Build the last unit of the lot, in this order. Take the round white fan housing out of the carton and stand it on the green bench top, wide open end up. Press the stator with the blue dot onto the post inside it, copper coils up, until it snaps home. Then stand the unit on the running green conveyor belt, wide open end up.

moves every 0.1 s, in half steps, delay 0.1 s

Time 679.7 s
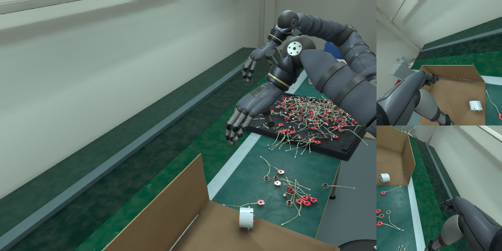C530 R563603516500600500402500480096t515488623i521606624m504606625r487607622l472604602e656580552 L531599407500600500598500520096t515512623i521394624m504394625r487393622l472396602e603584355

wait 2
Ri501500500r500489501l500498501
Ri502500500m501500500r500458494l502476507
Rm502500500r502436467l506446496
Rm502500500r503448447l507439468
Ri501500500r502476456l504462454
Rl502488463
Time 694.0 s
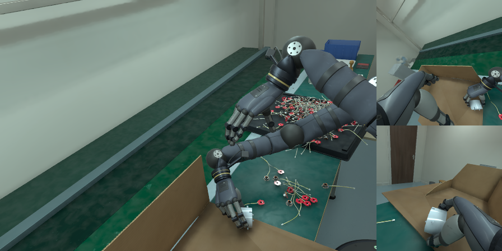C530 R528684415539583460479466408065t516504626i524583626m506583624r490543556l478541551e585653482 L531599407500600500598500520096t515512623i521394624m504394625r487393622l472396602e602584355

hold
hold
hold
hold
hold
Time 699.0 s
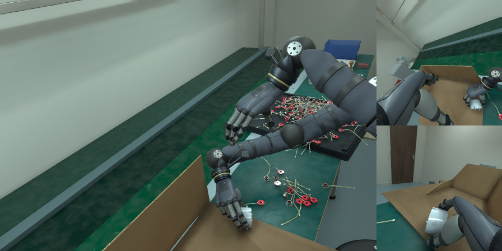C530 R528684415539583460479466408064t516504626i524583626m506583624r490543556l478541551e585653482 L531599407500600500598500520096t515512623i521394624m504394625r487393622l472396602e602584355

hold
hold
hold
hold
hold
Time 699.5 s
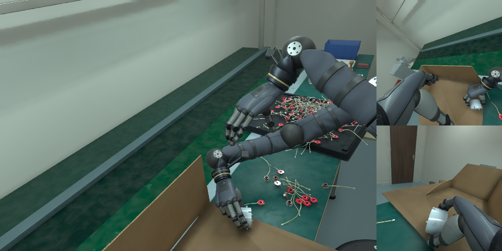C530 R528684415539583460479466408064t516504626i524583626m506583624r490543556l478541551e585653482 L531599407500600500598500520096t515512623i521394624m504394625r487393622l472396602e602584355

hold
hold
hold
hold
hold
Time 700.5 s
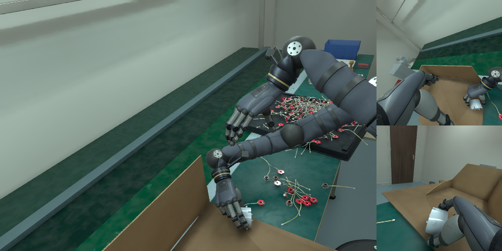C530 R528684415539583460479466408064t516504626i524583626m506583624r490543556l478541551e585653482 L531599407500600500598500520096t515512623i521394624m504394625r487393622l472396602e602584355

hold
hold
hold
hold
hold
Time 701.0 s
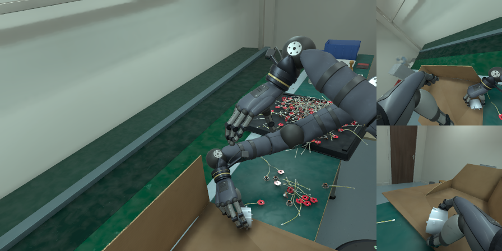C530 R528684415539583460479466408064t516504626i524583626m506583624r490543556l478541551e585653482 L531599407500600500598500520096t515512623i521394624m504394625r487393622l472396602e602584355

hold
hold
hold
hold
hold
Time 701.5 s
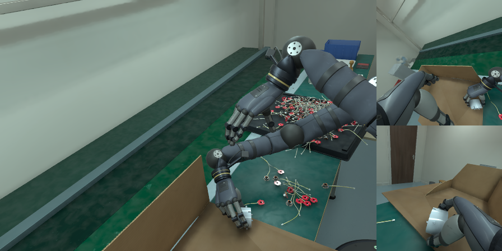C530 R528684415539583460479466408064t516504626i524583626m506583624r490543556l478541551e585653482 L531599407500600500598500520096t515512623i521394624m504394625r487393622l472396602e602584355

hold
hold
hold
hold
hold
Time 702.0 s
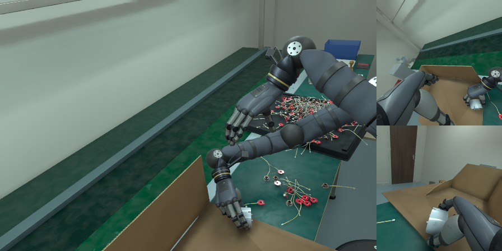C530 R528684415539583460479466408064t516504626i524583626m506583624r490543556l478541551e585653482 L531599407500600500598500520096t515512623i521394624m504394625r487393622l472396602e602584355

hold
hold
hold
hold
hold
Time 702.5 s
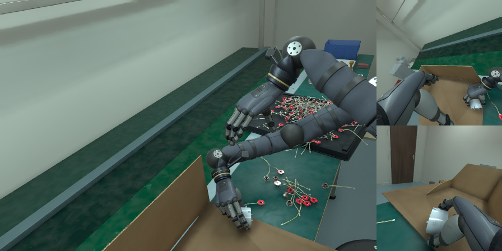C530 R528684415539583460479466408064t516504626i524583626m506583624r490543556l478541551e585653482 L531599407500600500598500520096t515512623i521394624m504394625r487393622l472396602e602584355

hold
hold
hold
hold
hold
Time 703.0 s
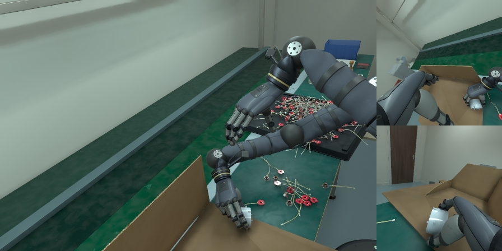C530 R528684415539583460479466408064t516504626i524583626m506583624r490543556l478541551e585653482 L531599407500600500598500520096t515512623i521394624m504394625r487393622l472396602e602584355

hold
hold
hold
hold
hold
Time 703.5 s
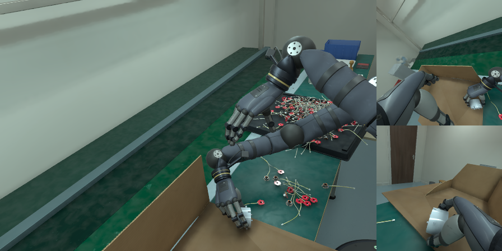C530 R528684415539583460479466408064t516504626i524583626m506583624r490543556l478541551e585653482 L531599407500600500598500520096t515512623i521394624m504394625r487393622l472396602e602584355

hold
hold
hold
hold
hold
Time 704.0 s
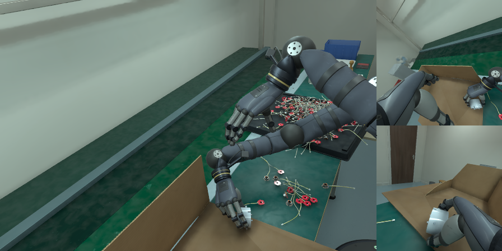C530 R528684415539583460479466408064t516504626i524583626m506583624r490543556l478541551e585653482 L531599407500600500598500520096t515512623i521394624m504394625r487393622l472396602e602584355

hold
hold
hold
hold
hold
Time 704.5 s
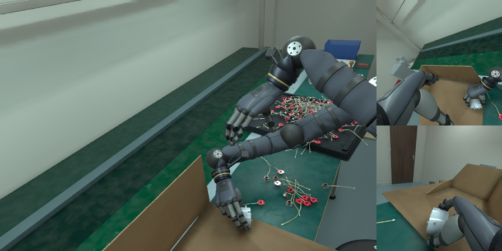C530 R528684415539583460479466408064t516504626i524583626m506583624r490543556l478541551e585653482 L531599407500600500598500520096t515512623i521394624m504394625r487393622l472396602e602584355

hold
hold
hold
hold
hold
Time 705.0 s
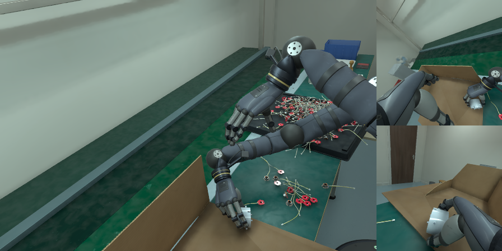C530 R528684415539583460479466408064t516504626i524583626m506583624r490543556l478541551e585653482 L531599407500600500598500520096t515512623i521394624m504394625r487393622l472396602e602584355

hold
hold
hold
hold
hold
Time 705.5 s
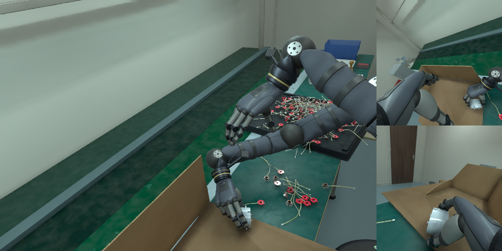C530 R528684415539583460479466408064t516504626i524583626m506583624r490543556l478541551e585653482 L531599407500600500598500520096t515512623i521394624m504394625r487393622l472396602e602584355

hold
hold
hold
hold
hold
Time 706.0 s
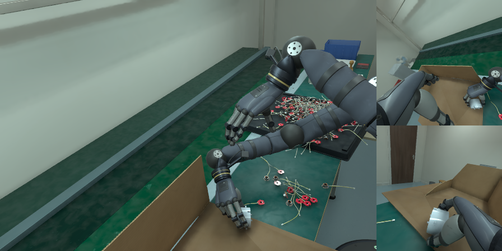C530 R528684415539583460479466408064t516504626i524583626m506583624r490543556l478541551e585653482 L531599407500600500598500520096t515512623i521394624m504394625r487393622l472396602e602584355

hold
hold
hold
hold
hold
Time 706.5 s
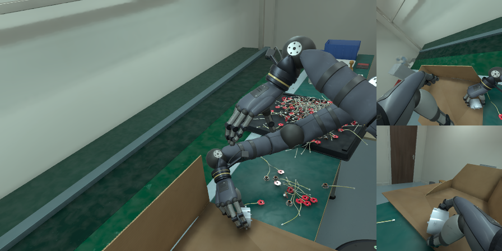C530 R528684415539583460479466408064t516504626i524583626m506583624r490543556l478541551e585653482 L531599407500600500598500520096t515512623i521394624m504394625r487393622l472396602e602584355

hold
hold
hold
hold
hold
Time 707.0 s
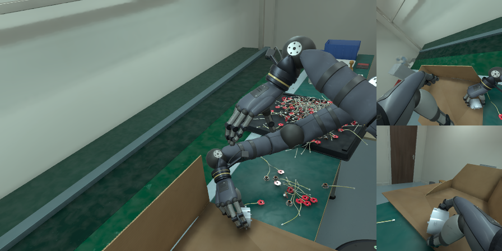C530 R528684415539583460479466408064t516504626i524583626m506583624r490543556l478541551e585653482 L531599407500600500598500520096t515512623i521394624m504394625r487393622l472396602e602584355

hold
hold
hold
hold
hold
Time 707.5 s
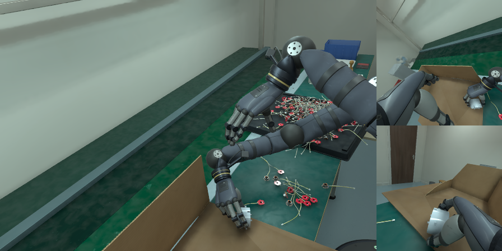C530 R528684415539583460479466408064t516504626i524583626m506583624r490543556l478541551e585653482 L531599407500600500598500520096t515512623i521394624m504394625r487393622l472396602e602584355

hold
hold
hold
hold
hold
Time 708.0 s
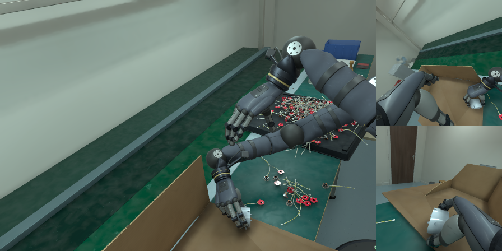C530 R528684415539583460479466408064t516504626i524583626m506583624r490543556l478541551e585653482 L531599407500600500598500520096t515512623i521394624m504394625r487393622l472396602e602584355

hold
hold
hold
hold
hold
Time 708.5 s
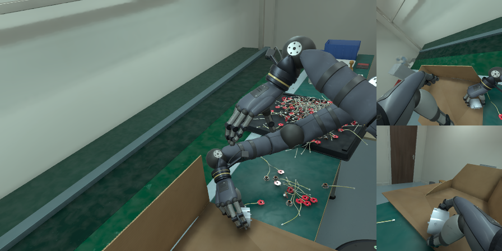C530 R528684415539583460479466408064t516504626i524583626m506583624r490543556l478541551e585653482 L531599407500600500598500520096t515512623i521394624m504394625r487393622l472396602e602584355

hold
hold
hold
hold
hold
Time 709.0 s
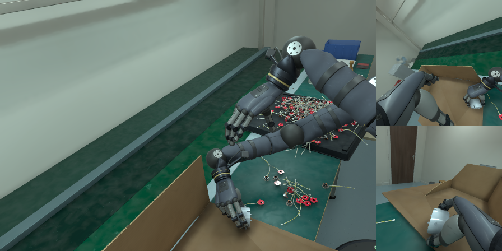C530 R528684415539583460479466408064t516504626i524583626m506583624r490543556l478541551e585653482 L531599407500600500598500520096t515512623i521394624m504394625r487393622l472396602e602584355

hold
hold
hold
hold
hold
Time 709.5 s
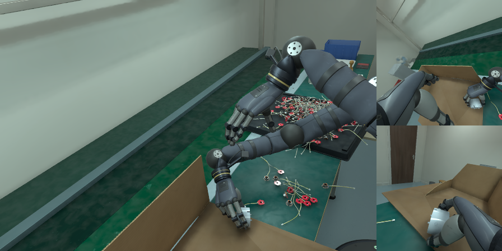C530 R528684415539583460479466408064t516504626i524583626m506583624r490543556l478541551e585653482 L531599407500600500598500520096t515512623i521394624m504394625r487393622l472396602e602584355

hold
hold
hold
R500496500
R497492499t499503500i500502500m500502500r500500501l500500501
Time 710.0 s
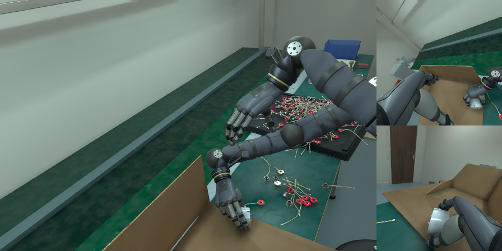C530 R528684415539583460479466408064t516504626i524583626m506583624r490543556l478541551e585653482 L531599407500600500598500520096t515512623i521394624m504394625r487393622l472396602e603584355

R494494501498502501500t499499499i500506500m500506501r500498503l501498503
R490496502t499495499i500510500m500510501r500497505l501498505
R493500503t499494499i500509500m500509501r500498508l501498507
Rt500496499
Rt500498499r500500504
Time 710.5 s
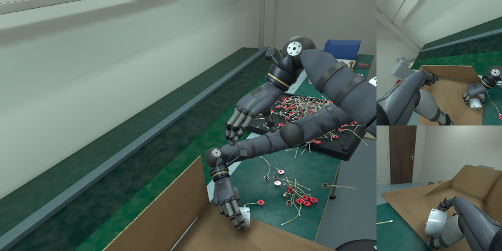C530 R526683415539583459478466409076t515501625i524592626m506592626r490540561l479539556e584651481 L531599407500600500598500520096t515512623i521394624m504394625r487393622l472396602e603584355

Rt500500499i500497499m500496499r500500502l500500502
Rt500509500i500490500m500489500
Rt500512500i500489500m500488500
Rt500512500i500489500m500489500
Rt500508500i500496500m500495500
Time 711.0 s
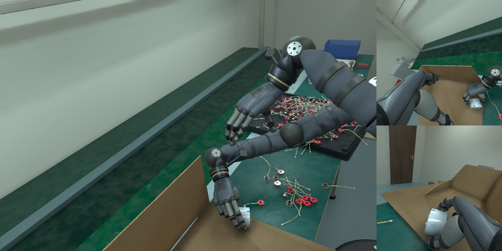C530 R526683415539583459478466409060t515509625i524584626m506583626r490540566l479539560e584651481 L531599407500600500598500520096t515512623i521394624m504394625r487393622l472396602e602584355

Rt500499500i500500499m500499500
Rt500504500i500499500m500498499r500500499l500500499
Rt500509500i500496500m500495499r500500497l501500497
Rt500512499i500495500m500494499
Rr500500497l501501497
